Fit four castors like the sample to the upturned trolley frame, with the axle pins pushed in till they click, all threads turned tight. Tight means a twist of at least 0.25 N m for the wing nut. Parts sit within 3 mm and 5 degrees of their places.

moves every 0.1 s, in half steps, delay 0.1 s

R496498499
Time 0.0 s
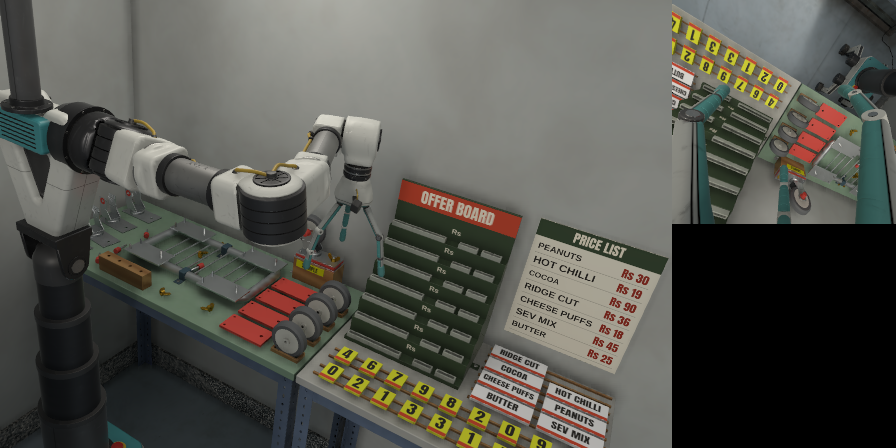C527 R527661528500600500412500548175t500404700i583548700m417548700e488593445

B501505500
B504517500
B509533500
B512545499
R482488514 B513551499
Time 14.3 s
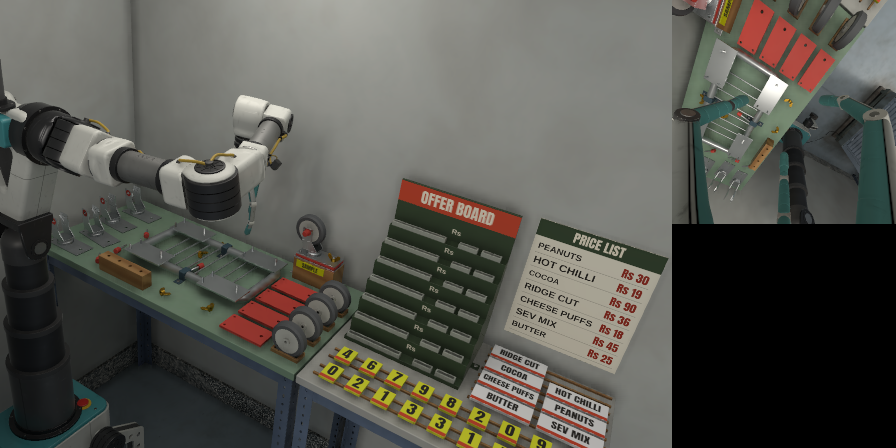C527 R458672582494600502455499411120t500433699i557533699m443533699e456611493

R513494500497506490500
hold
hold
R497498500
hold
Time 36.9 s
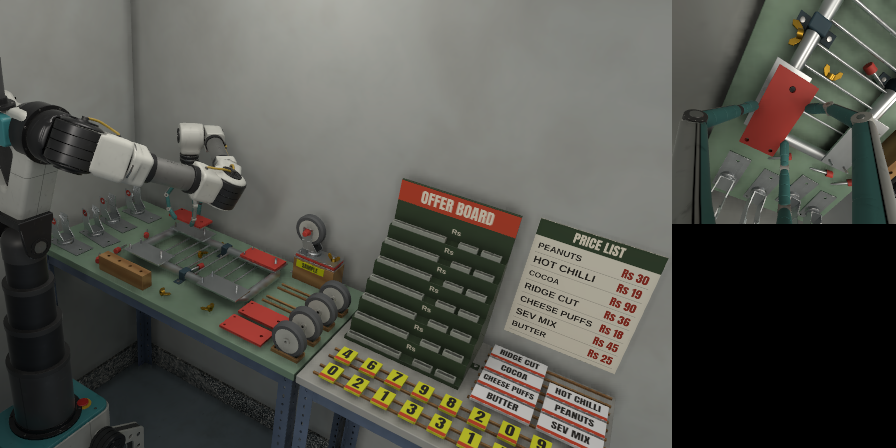C527 R404723671499600500452499412076t500450699i536522699m465521699e445655592

R513514505
R513516505
R506512502
R499506502
R497506500
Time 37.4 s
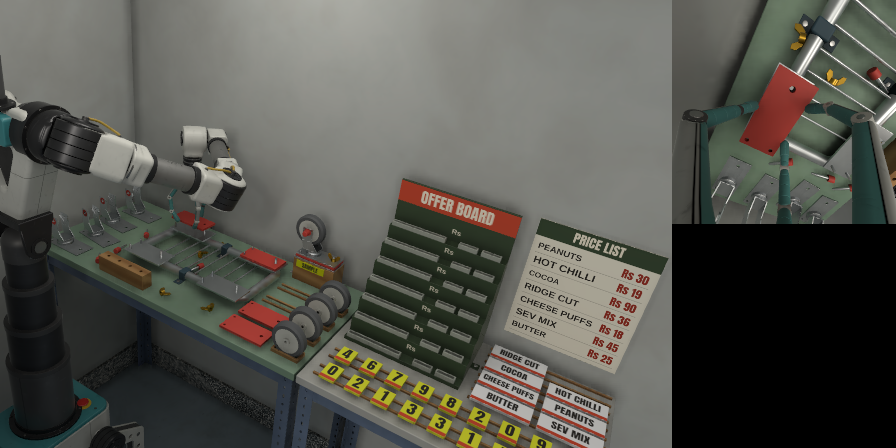C527 R406726672499600500452499412076t500450699i536522699m465521699e444656591

R497518500
R498532499
R497538498
R497532498
R496520499
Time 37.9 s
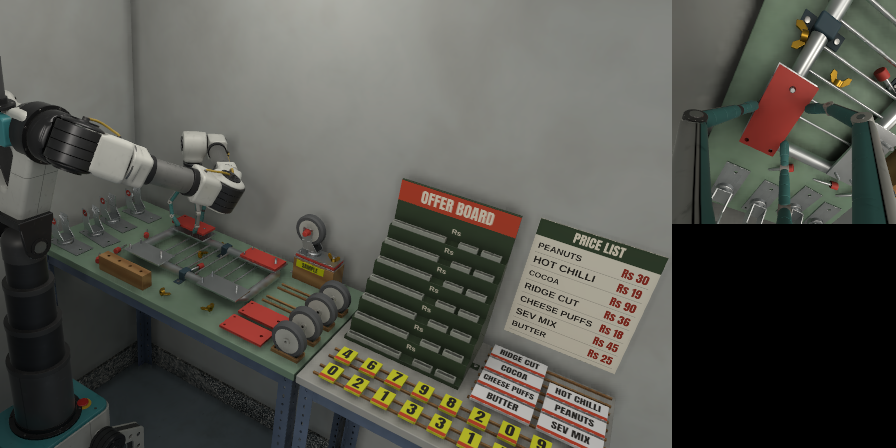C527 R406730672499600500452499412076t500450699i536522699m465521699e444658591

R498510499
hold
R498498499
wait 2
Rt500508500i498494500m501495500
Rt500499500i499500500m500500501
Ri501500500m499500500
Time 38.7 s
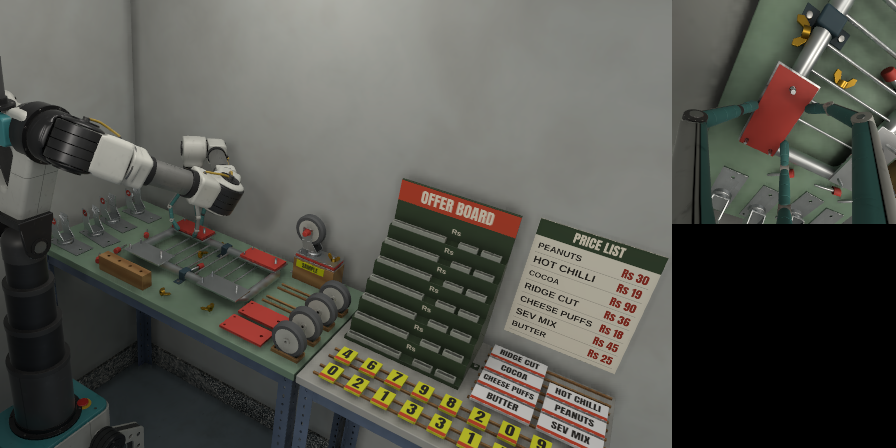C527 R406734672499600500452499412076t500450699i536522699m465521699e443659591

Rt500499500i502501500m498501500
Rt500499500i503501500
Rt500498500i503501500m497501500
Rt500492500i511505500m489505500
Rt500490500i513506500m486507500
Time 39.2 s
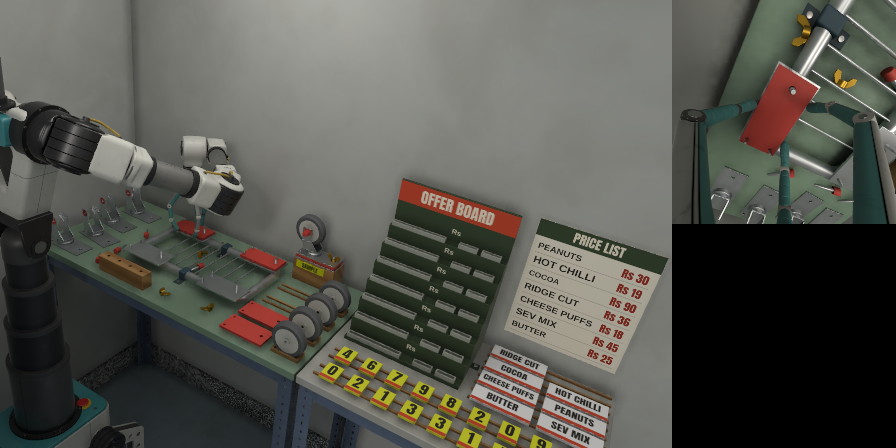C527 R406734672499600500452499412084t500446699i539524699m461523699e443659591

R497498500498500499500t500495500
Rt500501500
hold
hold
hold
R499468494
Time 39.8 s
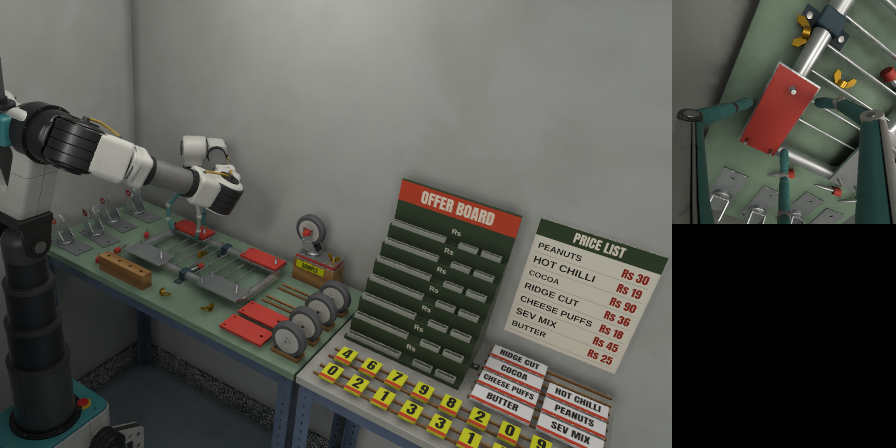C527 R406734672499600499452499412106t500440699i551529699m449530699e443659591

R508444483t500503500i497498500m503498500
R534436450t500505500i496497500m504497500
R563454410t500505500m504497500
R585476381t500505500i494497500m506496500
R595492369t500501500i499500500m501500500
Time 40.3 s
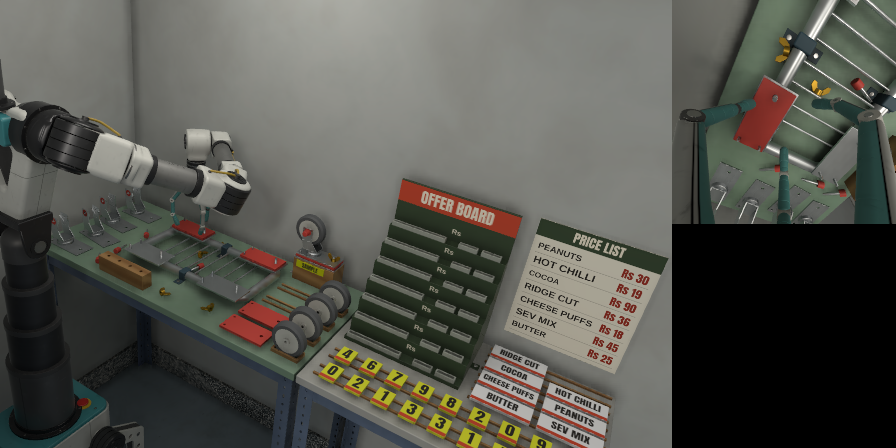C527 R413725663499600500452499412096t500445699i547527699m453527699e449655585

R595500366500500500500
R595502366i502501500m498501500
R593502365
R595502366
R595504366
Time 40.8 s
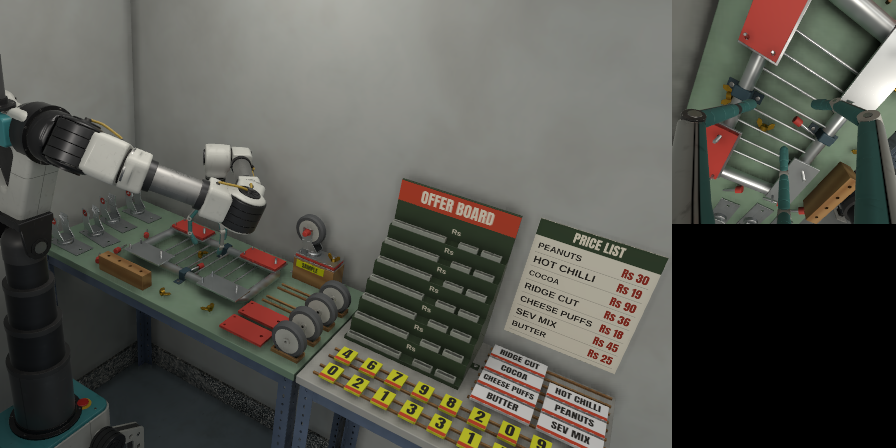C527 R434725635499600500452500412094t500446699i546527699m454527699e462650554

R595504366
R595502366
R595500366498502499500
R595502366
R593502367
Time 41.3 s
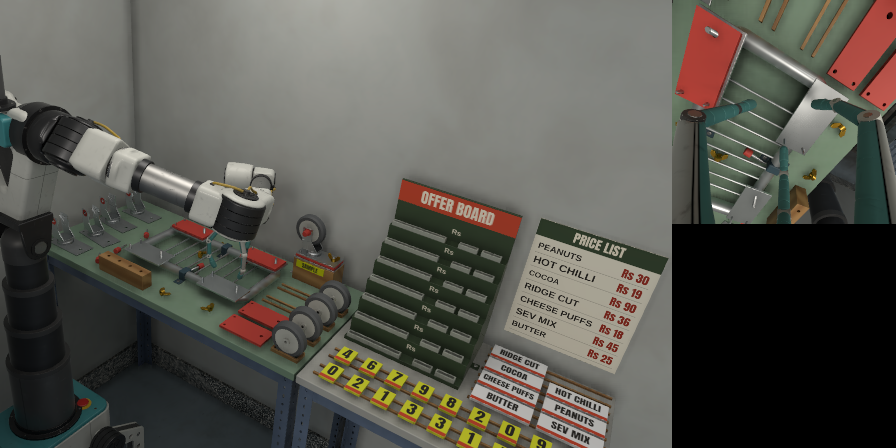C527 R454726606499600500452500412095t500446699i546527699m454527699e465638522

R596502367
R595502369
R585506381
R572512399501500498500
R550526430
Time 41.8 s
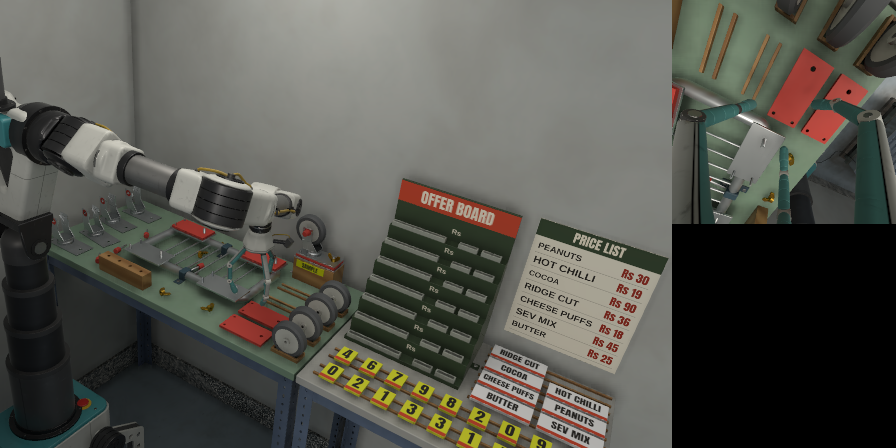C527 R474728579499600500452499412095t500446699i546527699m454527699e460620500

R529538457
R510532480
R501518493
hold
hold
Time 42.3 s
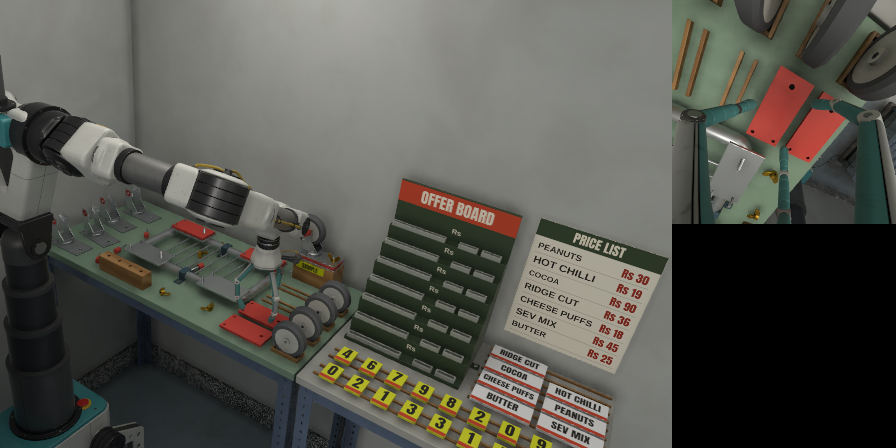C527 R480734571500600500452500412095t500446699i546527699m454527699e458616496

R497498500
hold
R497502500
R497508500
R497518500
R497526500
R497528500
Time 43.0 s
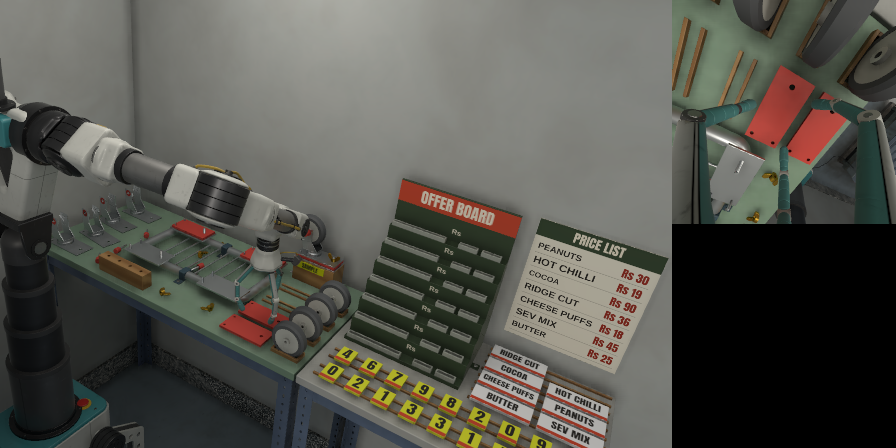C527 R480736571500600500452500412095t500446699i546527699m454527699e458617497

R498526499
R498516499
R497508500
hold
hold
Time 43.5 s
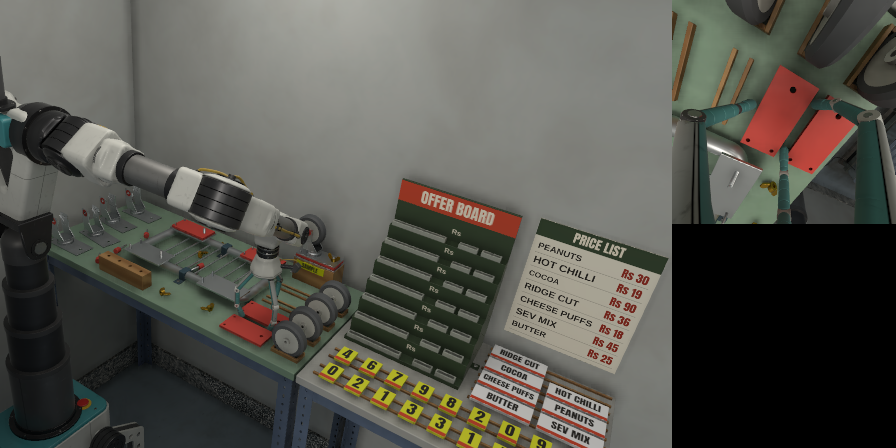C527 R480741571500600500452500412095t500446699i546527699m454527699e459620499

Rt500506500i495497500m505497500
Rt500511500i490494500m510494500
Rt500501500i498499500m502499500
Rt500505500i495496500m505496500
Rt500510499i491493499m509493499
